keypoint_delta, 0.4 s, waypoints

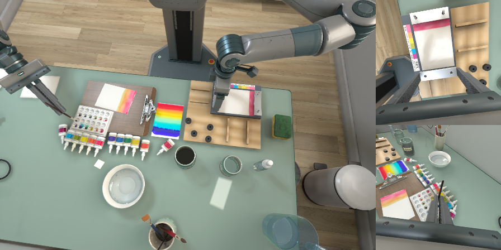R -457 630 267, 42 73 -53, -78 0 -62, 5. L 112 703 364, 0 100 0, -13 0 -99, 112. Base. Camera 770, -1 95 32, 100 1 0

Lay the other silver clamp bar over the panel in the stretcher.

R500500500496500497504500503 L502500500500499504499500494 B500500500
